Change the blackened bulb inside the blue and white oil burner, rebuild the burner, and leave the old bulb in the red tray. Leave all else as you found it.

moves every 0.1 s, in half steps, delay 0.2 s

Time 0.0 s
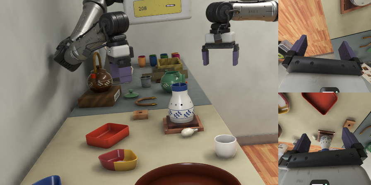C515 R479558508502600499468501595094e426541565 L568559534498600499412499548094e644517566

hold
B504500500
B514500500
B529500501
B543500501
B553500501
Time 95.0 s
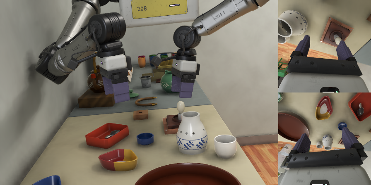C515 R478558455502600499467501594094e425541511 L526573496479598495482501598080e602487481

L497498391495484524500
L496506406494484526500
L497510440494488521500
L498510472495492513500
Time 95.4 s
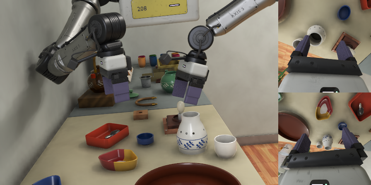C515 R478558455502600499467501594094e425541511 L525571476466594490473501596080e610485484

L499508493498496508500
L499504497
hold
hold
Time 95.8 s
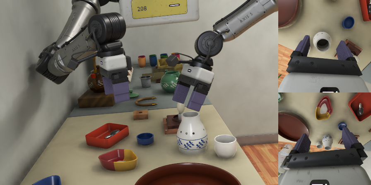C515 R478558455502600499467501594094e425541511 L525573467456588484466500594080e614489485

hold
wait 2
L499500502
hold
hold
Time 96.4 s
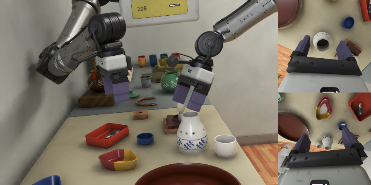C515 R478558455502600499467501594094e425541511 L525573467456588484466500594080e614489486

hold
L500514500
L500528500
L499536502
L499536502
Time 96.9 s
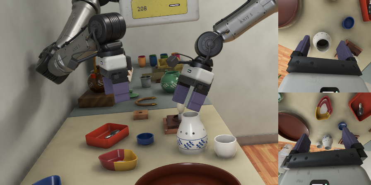C515 R478558455502600499467501594094e425541511 L524574467456588484466500594080e613490486

L500530500
L500520500
L500512500
hold
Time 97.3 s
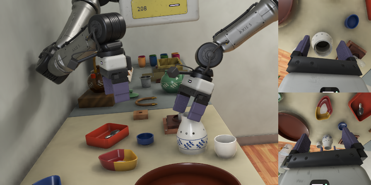C515 R478558455502600499467501594094e425541511 L524581468456588484466500594080e612495486

hold
L501498498500500500470
hold
hold
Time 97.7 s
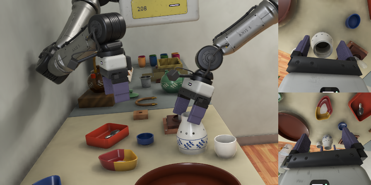C515 R478558455502600499467501594094e425541511 L524583468456588484466500594080e612497486

hold
hold
hold
hold
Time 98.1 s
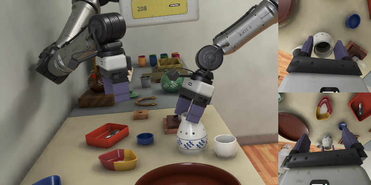C515 R478558455502600499467501594094e425541511 L524583467456588484466500594057e612496486

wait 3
L500480500500500500496
L500458504
L499434520499506502500e517460502
L497422541500512500500e521454504
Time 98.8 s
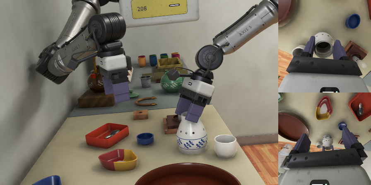C515 R478558455502600499467501594094e425541511 L524581468456588485466500594053e612495486

L497426568500516500500
L496438588500516500500
L497452599500514500500
L497460604502512501500
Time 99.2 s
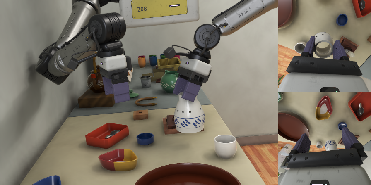C515 R478558455502600499467501594094e425541511 L524567476455588487473500596053e616487486

L496468606502512501500
L495476607500514500500
L496490606500520500500
L496508597500522500500
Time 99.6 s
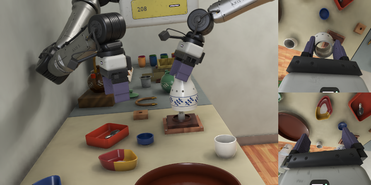C515 R478558455502600499467501594094e425541511 L524558497454588492482500598052e619485488

L499546560502514501500
L498576521
L499572502e499560511
L501548498e502540510
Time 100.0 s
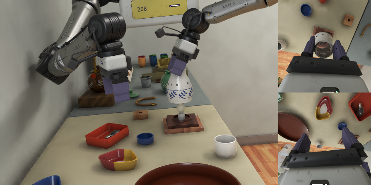C515 R478558455502600499467501594094e425541511 L523560516453588497495500600052e616493487

L503524499e502518505
L503510499e499506502
Le500500500
hold
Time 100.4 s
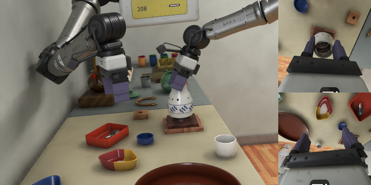C515 R478558455502600499467501594094e425541511 L523572516453588498495500600052e616502489

hold
hold
hold
L498498499
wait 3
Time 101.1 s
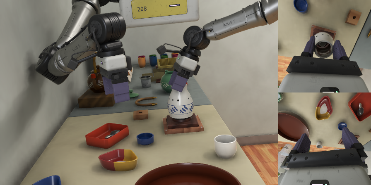C515 R478558455502600499467501594094e425541511 L523572516453588498495500600052e615502488

L502508501
L502518501499502497500
L500522500
L500516500500500500500
L501510498
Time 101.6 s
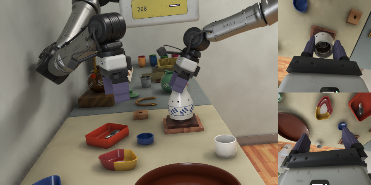C515 R478558455502600499467501594094e425541511 L523574516453588498495500600052e615503489

hold
hold
L500500500
L500502500500500500523
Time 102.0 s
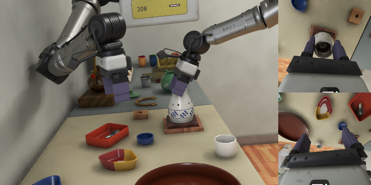C515 R478558455502600499467501594094e425541511 L523576516453588498496500600052e615504489

hold
hold
hold
hold
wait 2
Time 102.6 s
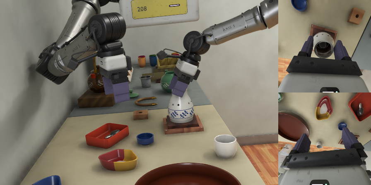C515 R478558455502600499467501594094e425541511 L523576516453588498495500600066e615505489

hold
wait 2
L500480500500500500504
L497460496
L476454477500502504500
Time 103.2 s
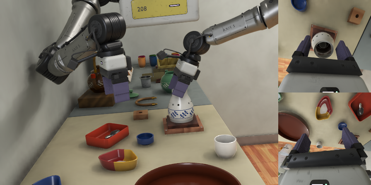C515 R478558455502600499467501594094e425541511 L523576516453588498496500600075e615505489

L450462457500502509500
L430480440499502511500e454480479
L421502431500502509500e444492478
L422522429500502509500
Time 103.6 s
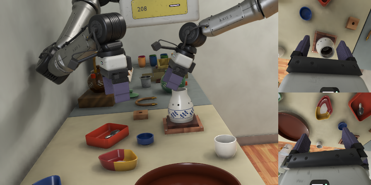C515 R478558455502600499467501594094e425541511 L518568512451587498496500600079e612497486

L422534432498502508500
L430552438499502506500
L439566447499502506500
L454580459499502506500
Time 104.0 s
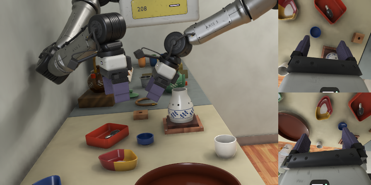C515 R478558455502600499467501594094e425541511 L501571497445584499498500600079e598497482

L470586471499502506500
L485572486500500504500
L496548496e494542513
L500526500499500502500e503526508
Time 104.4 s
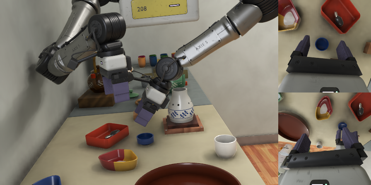C515 R478558455502600499467501594094e425541511 L491587488442581500500500600079e586505481

L502512501e503512504
Le502504501
hold
hold
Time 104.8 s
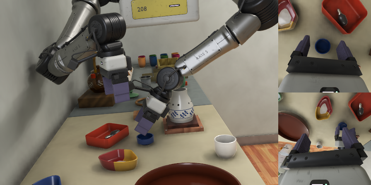C515 R478558455502600499467501594094e425541511 L490594487440580500500500600079e585511483

L500514500
L499528497
L498536499
L500536500
L502532501
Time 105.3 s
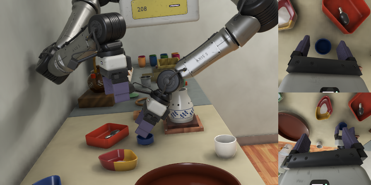C515 R478558455502600499467501594094e425541511 L490596487440580500499500600079e584512483

L500522500
L500510500
hold
hold
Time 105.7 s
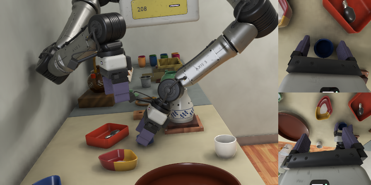C515 R478558455502600499467501594094e425541511 L490603487440580500500500600079e582516485

L500500500500500500474
hold
hold
hold
hold
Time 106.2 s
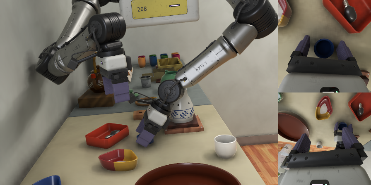C515 R478558455502600499467501594094e425541511 L490603487440580500500500600079e582516485

hold
hold
hold
hold
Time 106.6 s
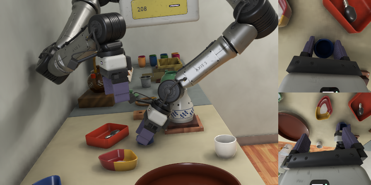C515 R478558455502600499467501594094e425541511 L490603487440580500500500600055e582517485

hold
L500482500500500500497
L500460500
L503434499500496500500e525468490
L507416504500494500500e538464492
L518408513500492500500e547464495
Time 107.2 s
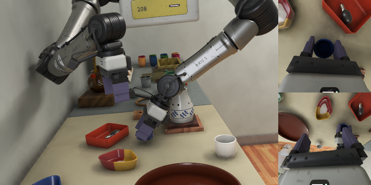C515 R478558455502600499467501594094e425541511 L490598487440580499499500600055e583514484

L527408522500490500500e557466498
L539414533500490500500e563472503
L550424543500488500500e567480509
L559438552500488500500e570492517
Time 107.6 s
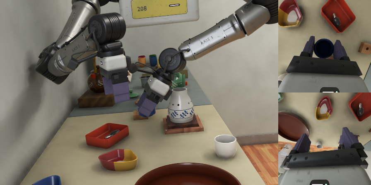C515 R478558455502600499467501594094e425541511 L494578490441580495493500600055e593507483

L565450557502488501500e575502524
L572464561502488501500e576510532
L573478564501486498500e573522537
L571494563501484498500
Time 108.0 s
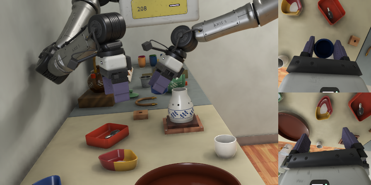C515 R478558455502600499467501594094e425541511 L507566501441580490484500599055e608504486

L565504557500484500500
L544514538500486500500
L522518518500490500500
L504516504
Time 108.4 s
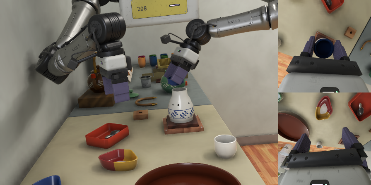C515 R478558455502600499467501594094e425541511 L522564514443580483473500596055e623510495

L502508501500498500500
hold
hold
hold
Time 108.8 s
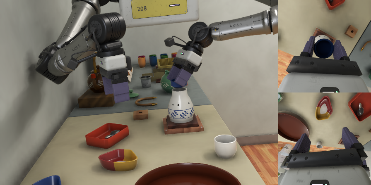C515 R478558455502600499467501594094e425541511 L523567515443580481469500595055e626514499

L498510499
L499520502
L499522502
L500516500
L500510500
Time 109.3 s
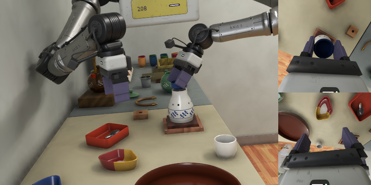C515 R478558455502600499467501594094e425541511 L523569515444580481469500595055e626516499

L500504500
hold
hold
L500502500500500500529
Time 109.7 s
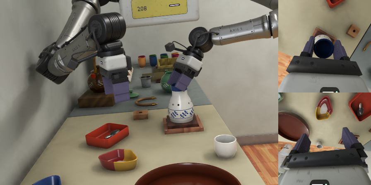C515 R478558455502600499467501594094e425541511 L523571515443580481469500595055e626517500

hold
hold
hold
hold
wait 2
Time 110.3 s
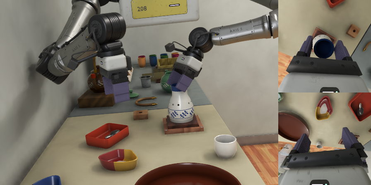C515 R478558455502600499467501594094e425541511 L523571515443580481469500595065e626517500

hold
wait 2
L500486500500500500510
L498470499
L495448497
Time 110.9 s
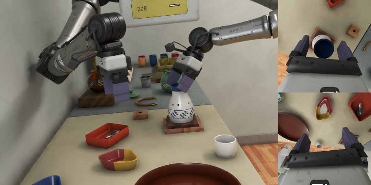C515 R478558455502600499467501594094e425541511 L523571515443580481469500595084e626517500

L485434495
L468426488
L452428485
L448434483
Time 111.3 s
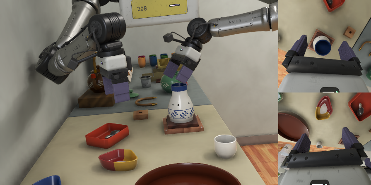C515 R478558455502600499467501594094e425541511 L523563515443580481469500595094e624511496

L452442485
L468460488
L480476495
L490488497
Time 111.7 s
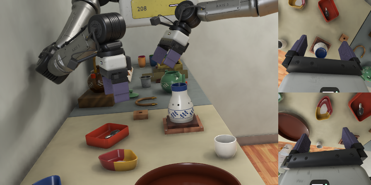C515 R478558455502600499467501594094e425541511 L512547511443580481469500595094e612502487

L496494498
L498498499
hold
hold
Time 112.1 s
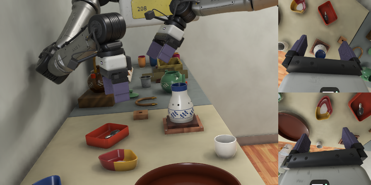C515 R478558455502600499467501594094e425541511 L509544510443580481469500595094e609499485

hold
hold
hold
hold
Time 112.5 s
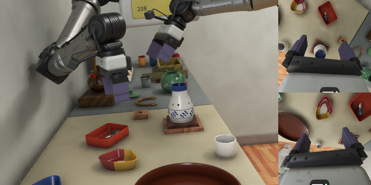C515 R478558455502600499467501594094e425541511 L509544510443580481469500595094e609499485

hold
hold
hold
hold
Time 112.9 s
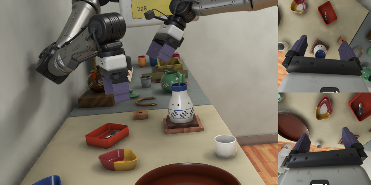C515 R478558455502600499467501594094e425541511 L509544510443580481469500595094e609499485

done
